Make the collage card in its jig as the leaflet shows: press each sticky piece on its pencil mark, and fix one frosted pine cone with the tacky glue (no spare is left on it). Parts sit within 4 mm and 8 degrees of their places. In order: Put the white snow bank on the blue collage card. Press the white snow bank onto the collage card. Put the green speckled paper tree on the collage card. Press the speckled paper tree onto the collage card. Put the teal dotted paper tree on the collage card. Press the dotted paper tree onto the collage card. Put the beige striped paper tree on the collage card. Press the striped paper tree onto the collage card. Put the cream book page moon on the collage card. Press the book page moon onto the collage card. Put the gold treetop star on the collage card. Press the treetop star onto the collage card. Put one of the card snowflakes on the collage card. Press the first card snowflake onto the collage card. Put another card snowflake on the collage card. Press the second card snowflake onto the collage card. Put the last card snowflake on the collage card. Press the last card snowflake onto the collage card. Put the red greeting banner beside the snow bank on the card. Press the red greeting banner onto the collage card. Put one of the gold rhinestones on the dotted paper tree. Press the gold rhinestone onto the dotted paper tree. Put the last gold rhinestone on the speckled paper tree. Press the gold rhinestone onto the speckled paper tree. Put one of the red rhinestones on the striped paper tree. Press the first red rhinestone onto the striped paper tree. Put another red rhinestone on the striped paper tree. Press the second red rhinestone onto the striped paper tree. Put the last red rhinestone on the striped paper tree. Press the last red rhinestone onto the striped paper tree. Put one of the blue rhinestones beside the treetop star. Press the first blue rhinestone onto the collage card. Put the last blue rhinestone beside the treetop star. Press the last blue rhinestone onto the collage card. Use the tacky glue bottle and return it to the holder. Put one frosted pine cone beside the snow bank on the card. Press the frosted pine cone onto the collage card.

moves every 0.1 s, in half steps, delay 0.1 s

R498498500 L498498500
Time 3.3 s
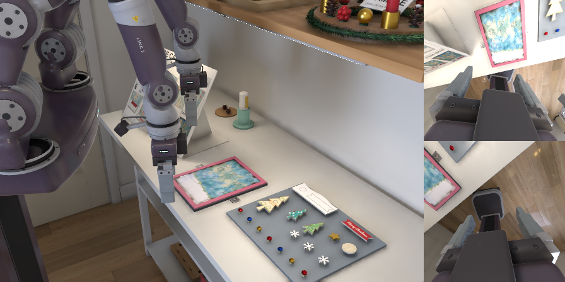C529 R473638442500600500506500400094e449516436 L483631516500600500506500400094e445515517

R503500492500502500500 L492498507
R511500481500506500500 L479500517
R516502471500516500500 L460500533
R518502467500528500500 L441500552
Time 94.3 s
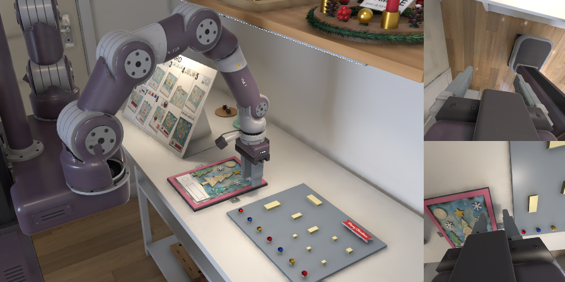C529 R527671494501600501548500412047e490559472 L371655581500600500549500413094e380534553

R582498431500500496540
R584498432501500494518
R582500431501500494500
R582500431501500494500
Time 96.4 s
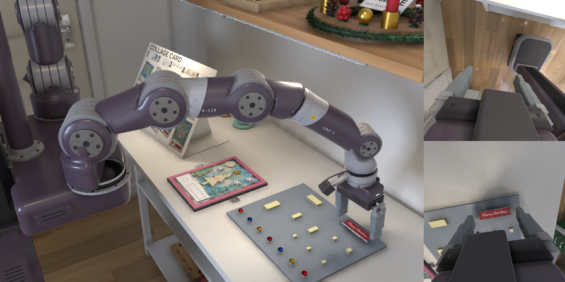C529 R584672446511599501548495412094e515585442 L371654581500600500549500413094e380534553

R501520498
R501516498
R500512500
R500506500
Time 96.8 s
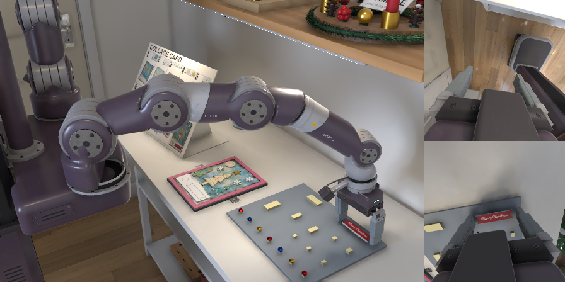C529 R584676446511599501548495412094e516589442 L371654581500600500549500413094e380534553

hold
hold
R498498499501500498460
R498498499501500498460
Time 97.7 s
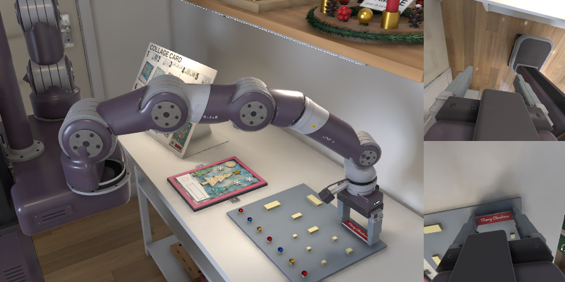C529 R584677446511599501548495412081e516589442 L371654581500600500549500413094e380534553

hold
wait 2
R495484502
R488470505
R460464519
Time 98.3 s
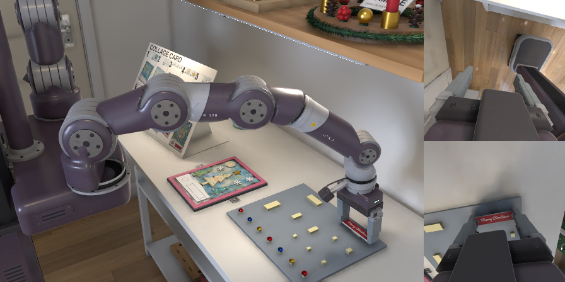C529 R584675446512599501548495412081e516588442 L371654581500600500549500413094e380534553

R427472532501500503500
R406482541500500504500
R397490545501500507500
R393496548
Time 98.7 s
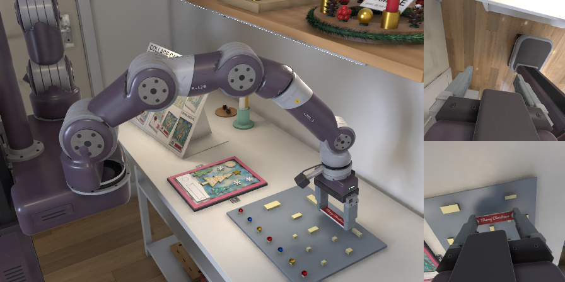C529 R569671454511599501548496412081e510573446 L371654581500600500549500413094e380534553

R393498548501500507500
R394498546501500507500
R394498546501500507500
R394498546
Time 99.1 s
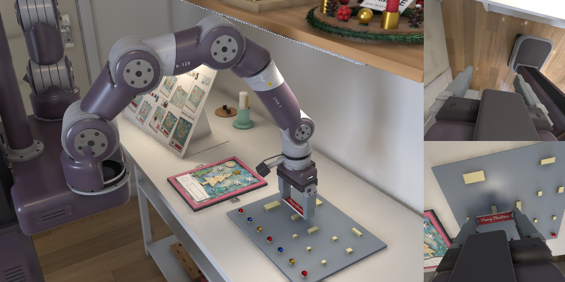C529 R547670464508600501548498412081e501561452 L371654581500600500549500413094e380534553

R394500546502500505500
R393500548501500507500e463470537 Le501500498
R396500547
R396498547499500506500
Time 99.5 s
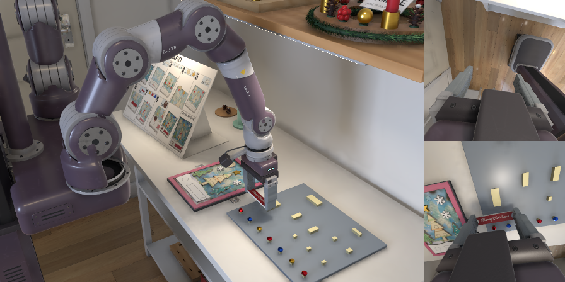C529 R528671473505600502548499412081e492554459 L371654581500600500549500413094e380534553

R394500546
R396498547499500506500
R397500545
R399502544500500504500
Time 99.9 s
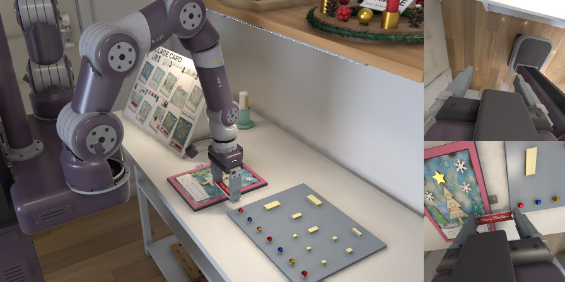C529 R504670485502600500548499412081e482550468 L371655581500600500549500413094e380534553

R409502539
R434506527
R461512517
R482510508501500503500
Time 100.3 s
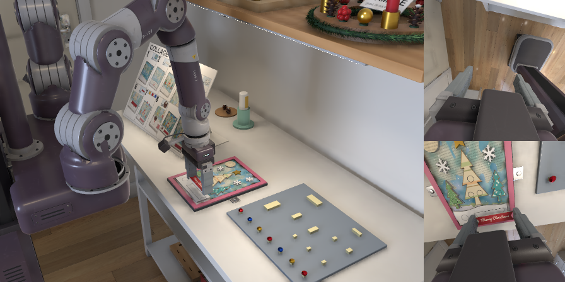C529 R488671492502600500548499412081e472549476 L371655581500600500549500413094e380534553

hold
hold
hold
R498508499
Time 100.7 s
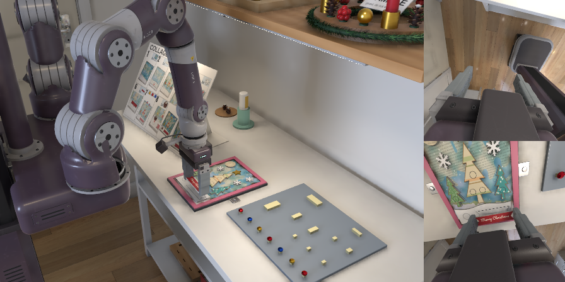C529 R486673493500600500548500412081e472550477 L371655581500600500549500413094e380534553

R497516501500498500500
R499518502
R499516502
R498512499
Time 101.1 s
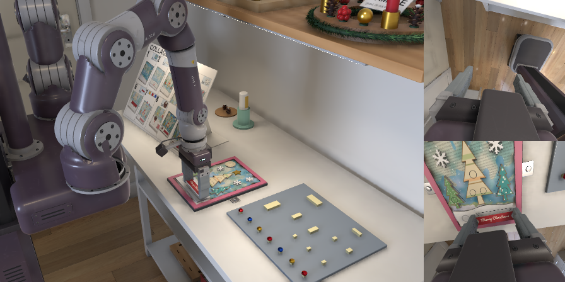C529 R486676494500600500549500413081e472552479 L371655581500600500549500413094e380534553

R499506497
R501502498
R501500498500500500510
R501500498500500500506
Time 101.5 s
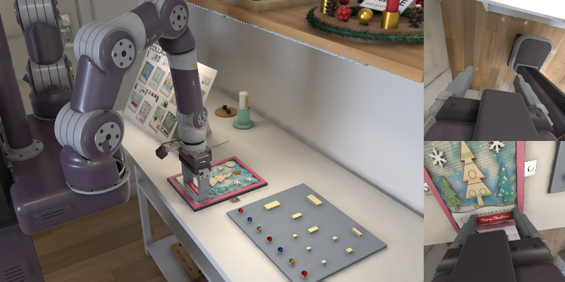C529 R486677494500600500549500413086e473554480 L371655581500600500549500413094e380534553

R501498498
R499492497
R499486497
R499488497
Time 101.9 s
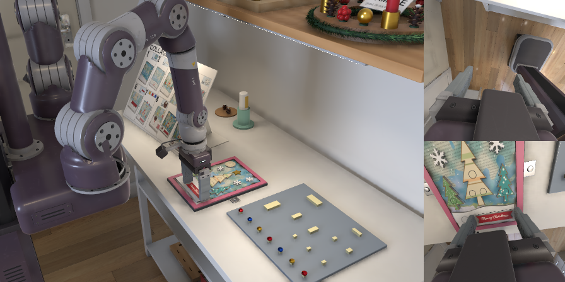C529 R486676494500600500549500413087e473553480 L371655581500600500549500413094e380534553

hold
hold
R501500498500500500460
R501500498500500500460
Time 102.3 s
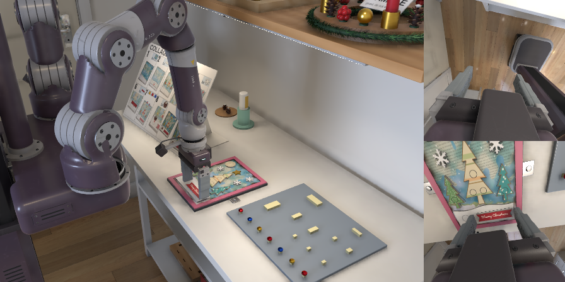C529 R486675494500600500549500413087e472552479 L371655581500600500549500413094e380534553

R500498500500500500460
R498498499502500501460
R499498497502500501460
R500500496500500500485
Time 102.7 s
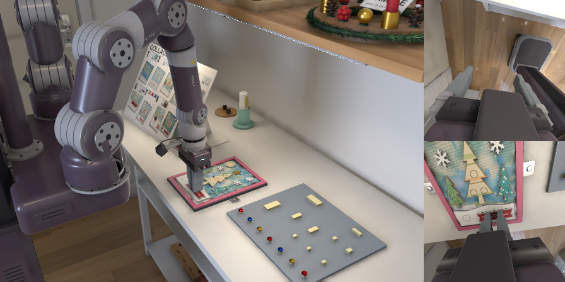C529 R485675494500600500549500413001e472552479 L371655581500600500549500413094e380534553

R501500498
R501502498
R501506498
R499508497
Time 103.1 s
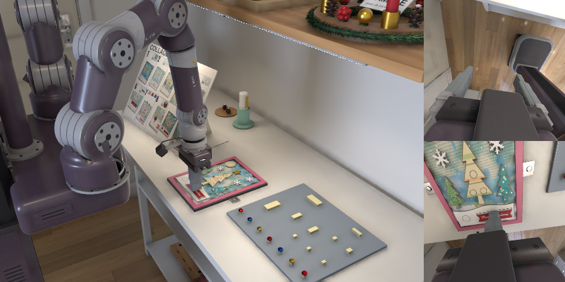C529 R486676494500600500549500413000e473552479 L371655581500600500549500413094e380534553

R499508497
hold
hold
hold
hold
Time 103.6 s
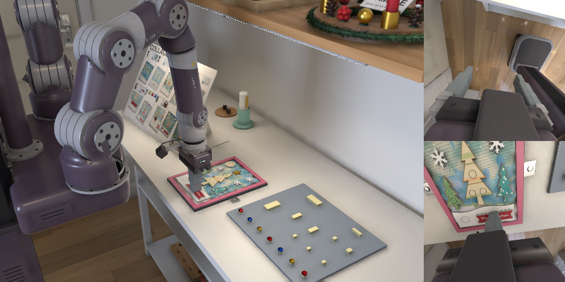C529 R486677494500600500549500413000e473553479 L371655581500600500549500413094e380534553

R499504497
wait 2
R502490497
R505478491
R524472470
R543474444500500500526
R557484427
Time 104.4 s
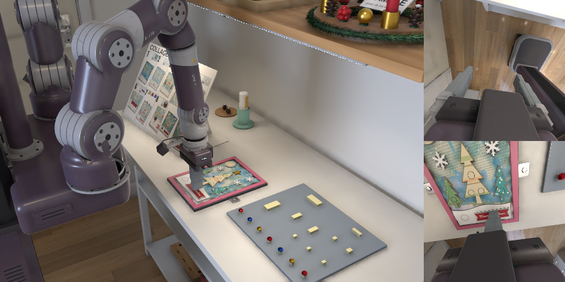C529 R488673492500600500549500413000e473550476 L371655581500600500549499413094e380534553

R564494419
R568498416
R567500414
R567500414
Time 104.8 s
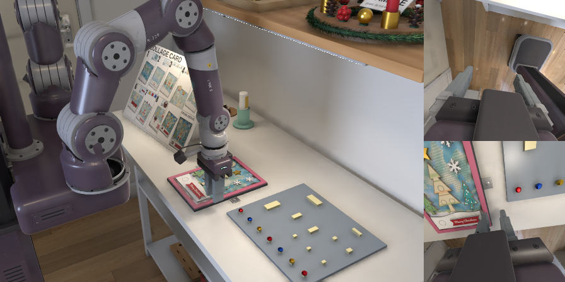C529 R500671475499600501549501413026e482548464 L371655581500600500549500413094e380534553

R567500414
R567500414
R569500415
R569500415
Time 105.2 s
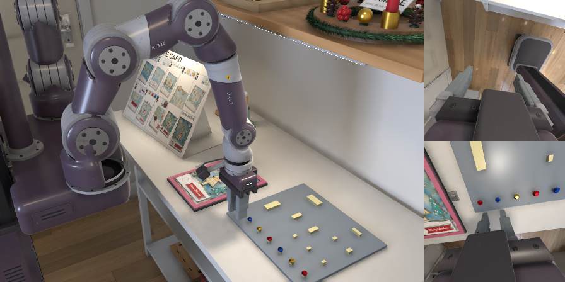C529 R514671458499600501549501413026e490550451 L371654581500600500549500413094e380534553

R569500415499502497500
R567500414
R566500415
R563502421
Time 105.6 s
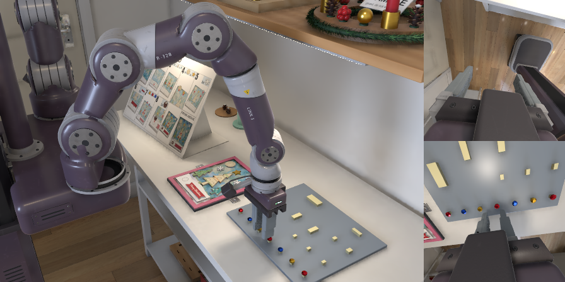C529 R528671440500600501548501412026e496553438 L371654581500600500549500413094e380534553

R557500427
R545500445
R530500464
R515498481
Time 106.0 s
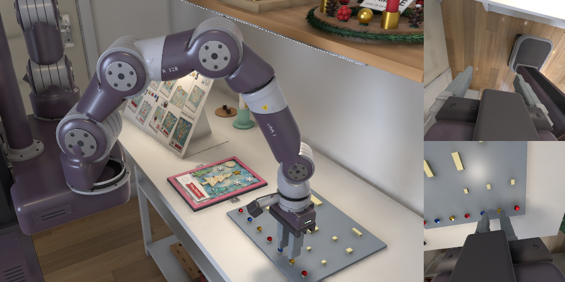C529 R539672425500600501548501412026e501558429 L371654581500600500549500413094e380534553

hold
hold
hold
hold
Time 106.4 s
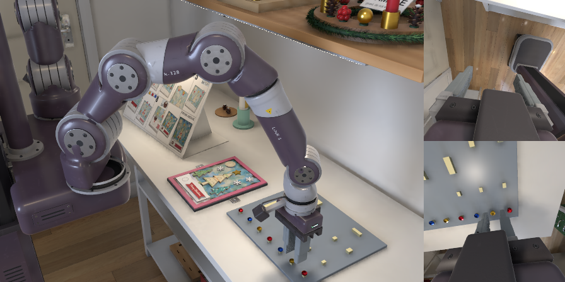C529 R541672422500600500548500412026e501558428 L371654581500600500549500413094e380534553

R496508503
R494518503
R495520502
R497518501
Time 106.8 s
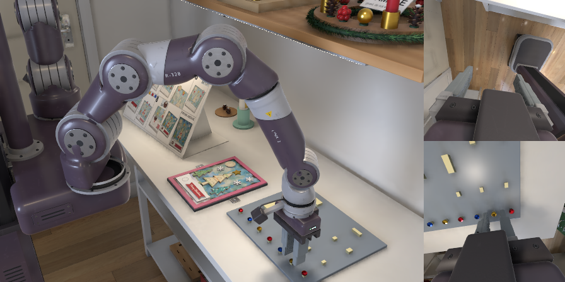C529 R540674423500600500548500412026e502560428 L371654581500600500549500413094e380534553

R497512501
R498508499
hold
hold
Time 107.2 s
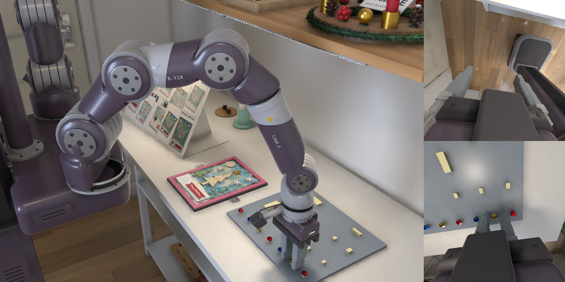C529 R540677423500600500548500412026e503562428 L371654581500600500549500413094e380534553

R500498500500498500474
hold
R498498499500500500500
hold
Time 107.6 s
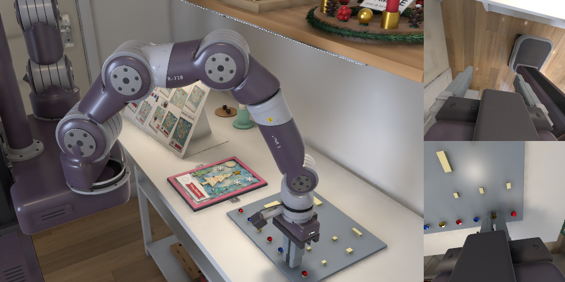C529 R540677423500600500549500413011e503562428 L371654581500600500549500413094e380534553

hold
hold
R499484502
R495470509
R478468536
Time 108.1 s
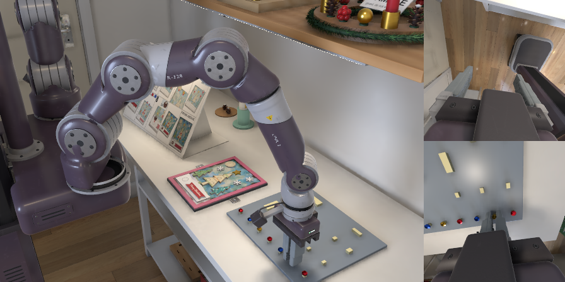C529 R540675423500600500549500413011e503561429 L371654581500600500549500413094e380534553

R460474563
R448484583
R444492592
R443496594
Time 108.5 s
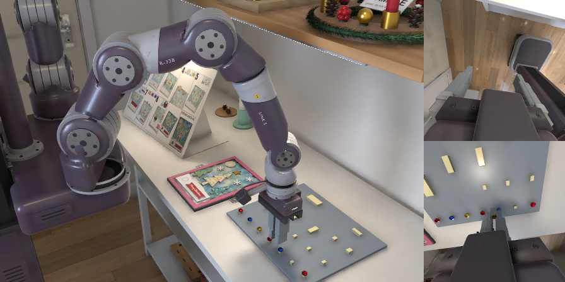C529 R532671437501600499549499413011e498554436 L371654581500600500549500413094e380534553

R443498594
R444500595
R443500594
R443500594
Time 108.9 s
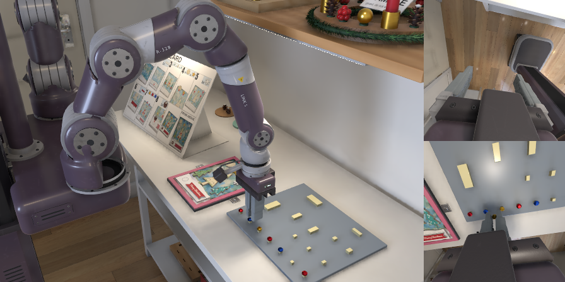C529 R521670458501600499549499413011e492551449 L371654581500600500549500413094e380534553

R443500594
R443500594
R443500594
R446500589
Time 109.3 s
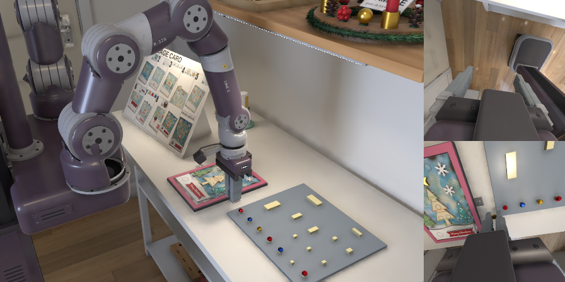C529 R509670478501600499549499413011e486550463 L371655581500600500549500413094e380534553

R450502580
R465508558
R479512534
R489508515
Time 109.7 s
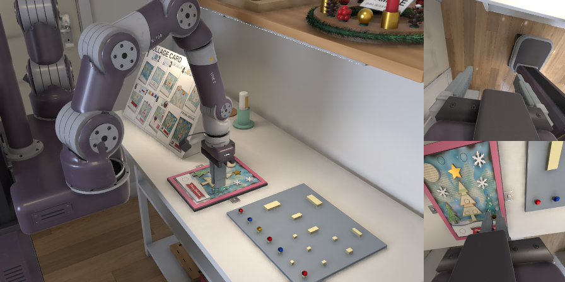C529 R501671493501600500549499413011e479551473 L371655581500600500549500413094e380534553

hold
hold
hold
hold
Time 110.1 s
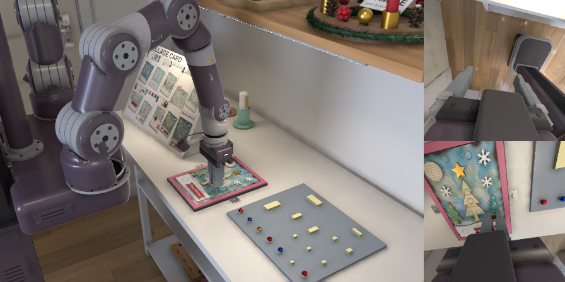C529 R500672494500600500549500413011e479552475 L371655581500600500549500413094e380534553

R502508497
R502518497
R500520496
R500518496
R499512497500500500500
